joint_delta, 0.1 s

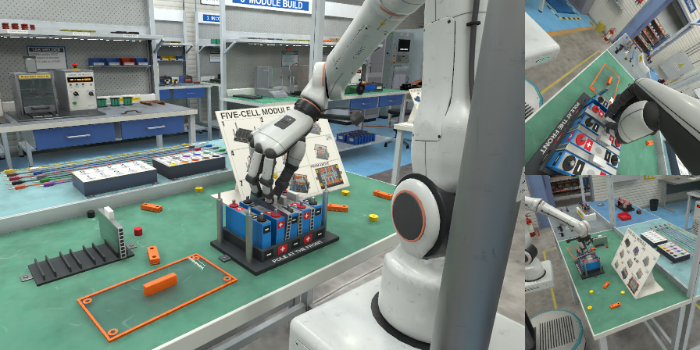R joints 20 1 123 18 86 -161, 457 10 131, 16 7 -98, -6 100 6, 5, tips 20 55 176, 32 80 178, 7 81 178, -14 61 80, -31 60 72. Torso joints 496. Base. Camera -211 521 438, 77 -56 -30, -58 -81 1

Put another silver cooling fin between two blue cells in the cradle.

R493521489493498514495t504539482i497479492m500480490r500500500l501500500 B500500500
